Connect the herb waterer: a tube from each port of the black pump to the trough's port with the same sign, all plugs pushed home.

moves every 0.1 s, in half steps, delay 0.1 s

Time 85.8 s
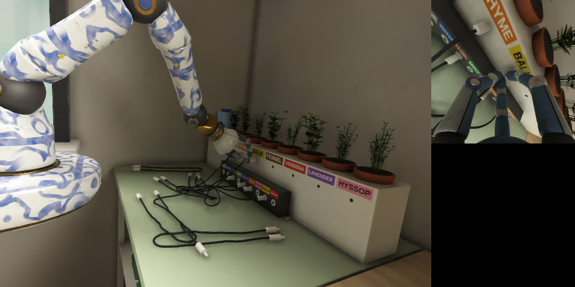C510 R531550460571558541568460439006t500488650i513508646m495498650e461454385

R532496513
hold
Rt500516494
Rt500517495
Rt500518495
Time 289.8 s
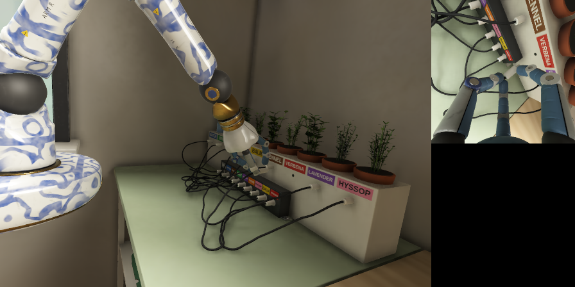C510 R533546411550580533579473445019t500492646i531518647m492506646e446440368

R551514519497506493500
R530510514
R513504509
R504502503
hold
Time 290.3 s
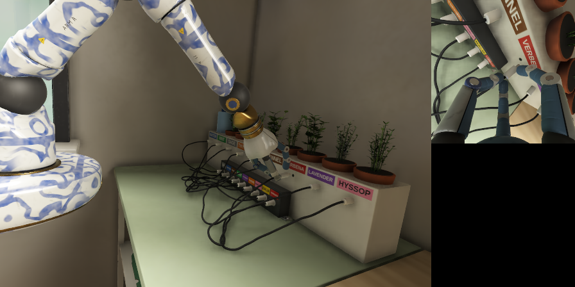C510 R546549415555578529575469441019t500492646i531518647m492506646e454446377

R500500500
hold
hold
R503504505
R507506507
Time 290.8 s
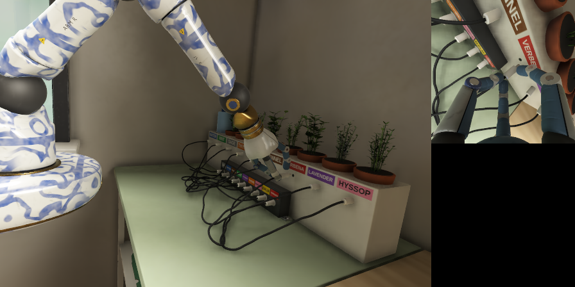C510 R547549415555578529575469442019t500492646i531518647m492506646e454446377

R507506507
R505504505500500502500
hold
hold
hold
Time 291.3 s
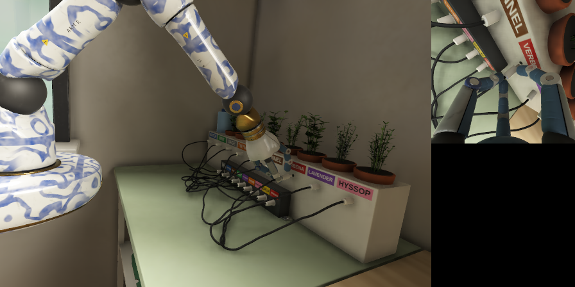C510 R548551416554579529575469442019t500492646i531518647m492506646e455447378

R507500506
R512498511
R514496509
R511494506500500498500
R508494502507500487500
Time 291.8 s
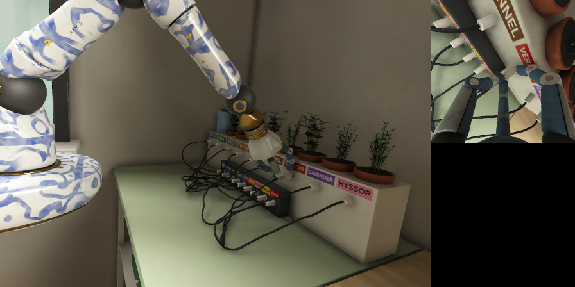C510 R550550418554579529575469442019t500492646i531518647m492505646e456448380

R504498499513500476500
R503500496514500470500
R502500498515502468500
R504500499517502469500
R505500497516500471500
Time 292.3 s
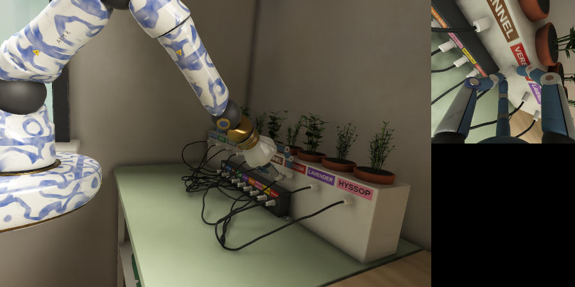C510 R550550418568564535568461438019t500492646i531518647m492505646e458455362

R504498499510500480500
hold
hold
hold
hold
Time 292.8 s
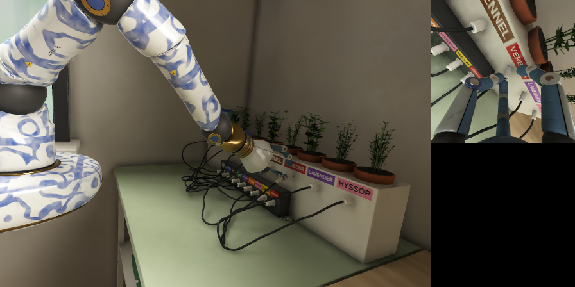C510 R550550418576552539563457435019t500493646i531518647m492505646e458464350

Ri494497500
Ri484491500
Ri484491500
hold
hold
hold
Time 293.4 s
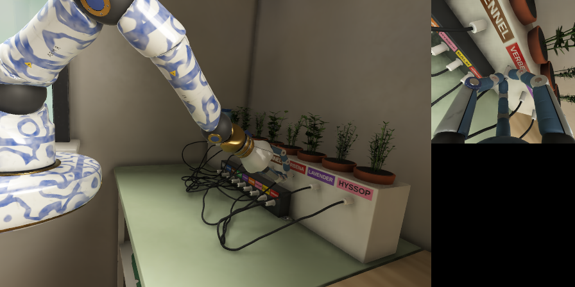C510 R550550418576551539563457435008t500493646i516509647m492505646e458464350

Ri497499499
Ri498499499
hold
hold
R504504503
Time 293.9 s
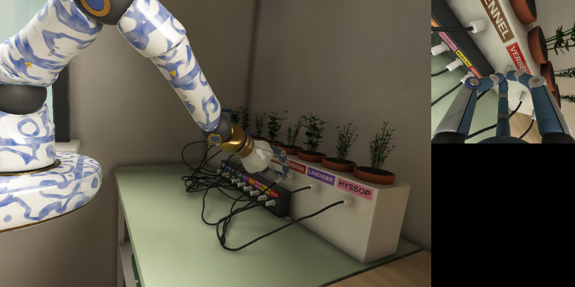C510 R550550418576551539563457435006t500493646i513508647m492505646e458464350

R503506505
R505506505i500499500
R509502504
R515500507m507495496
R522498511i500500501m512492493
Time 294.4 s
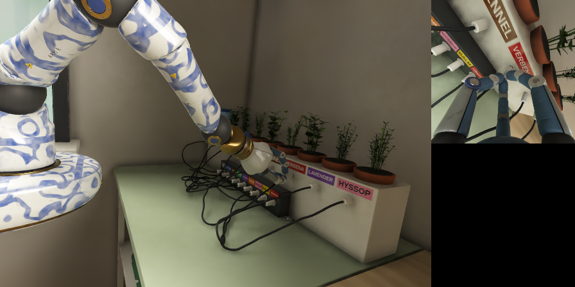C510 R550551418576551539563457435006t500493646i513507646m492505646e459465350

R528498512t500504499m513492493
R532496513t500507498m518490489
R530496512t500512496m522490487
Rt500517493i500500499m524493485
Rt500521490m526494483
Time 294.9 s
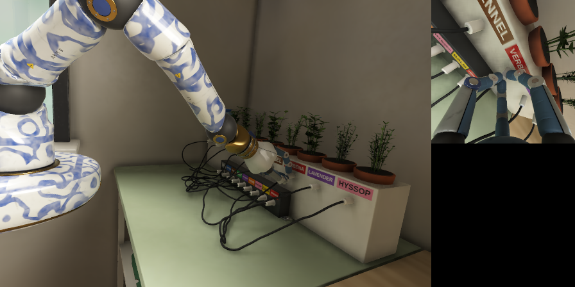C510 R553551419576552540563457435007t500491647i514507647m491502645e460465352

Rt500523487m527494481
hold
R525498507501500496500
R525496507
hold
R517496506
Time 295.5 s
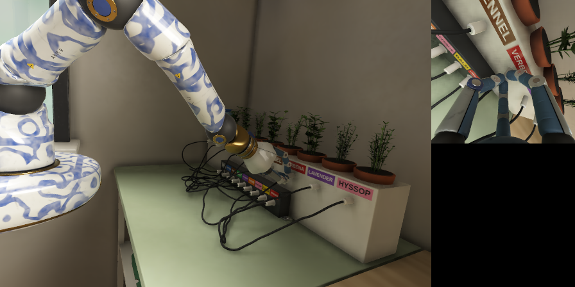C510 R552551420575553540564458436004t500495646i514508647m492505645e460465352

R510498502
R500498498
R493496494t500499499i499500500m507493497
R495498493t500498498m511488494
R497500495m508493496
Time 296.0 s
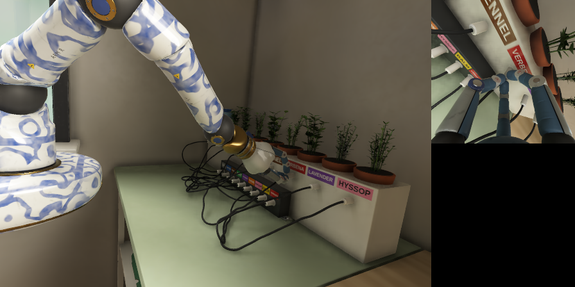C510 R551551419576552540563457435005t500495646i514508647m491506645e460465351

Rt500504498m507497497
hold
hold
hold
Rt500495500i498499500m496503500
Rt500487500i503502500m490506500
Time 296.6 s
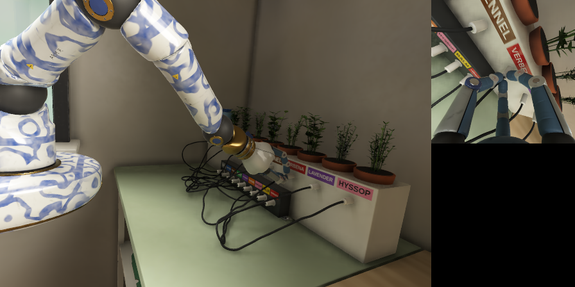C510 R551551419576551540563457435006t500491647i513508647m492504646e459465350

R496500497t500480499i508505500m484509500
Rt500480499i513507500m482510500
R498498500t500490500m489506500
Rm496502500
hold
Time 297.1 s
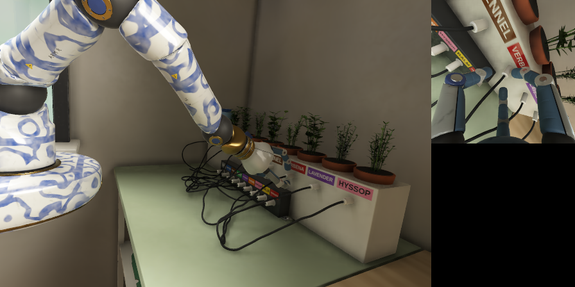C510 R551551419576551540563457435040t500470646i522513647m475514646e459465350

R498500500t500501500
R495498497
R483490492500500502500
R470482486497500505500
R446470473494500509500
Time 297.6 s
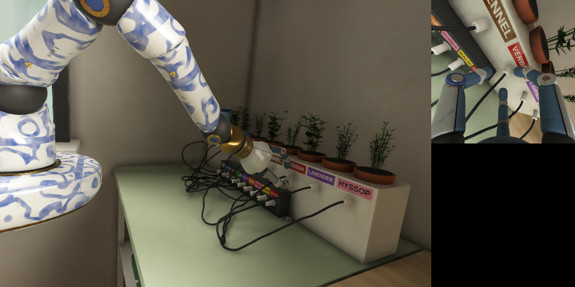C510 R549550418576552540563457435045t500469646i526515647m474515646e458464349

R426460463493500513500
R413454454492502517500
R410456451492502521500
R405460454493502523500
R402462458491502525500
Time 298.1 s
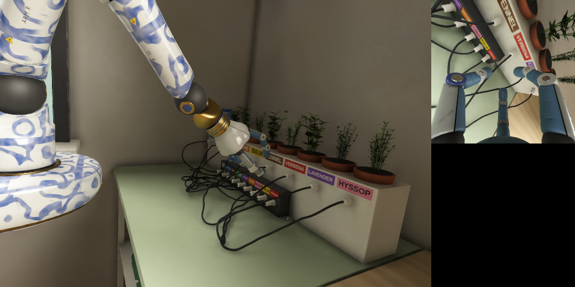C510 R531541408570562536567461437044t500469646i526515647m474515646e439442350

R404462460487502526500
R409462465485500525500
R428468471488500520500
R448476477493500515500
R468484485496498509500
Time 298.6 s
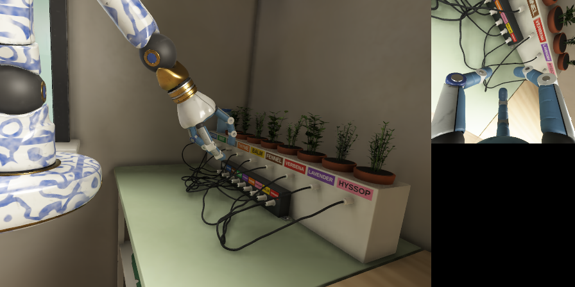C510 R504530396555579526573469439044t500470646i526515647m474515646e412425363

R481490492
R493496496500500502500
hold
hold
hold
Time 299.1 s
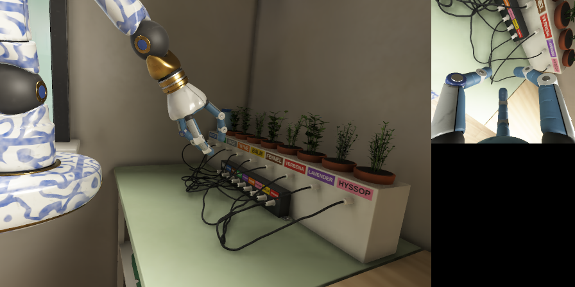C510 R499527394552582525574472440044t500470646i526515647m474515646e406423365

hold
hold
hold
hold
hold
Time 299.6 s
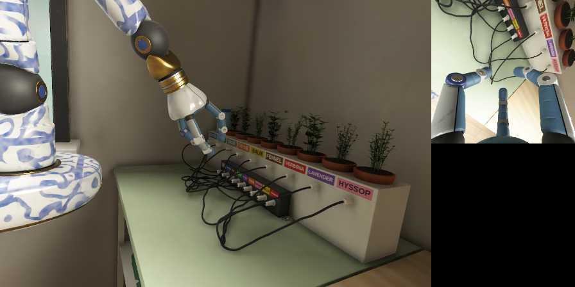C510 R499527394552582525574472440044t500470646i526515647m474515646e406423365

hold
hold
hold
hold
hold
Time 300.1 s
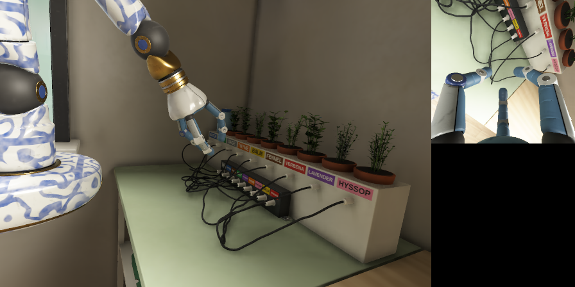C510 R499527394552582525574472440044t500470646i526515647m474515646e406423365

done
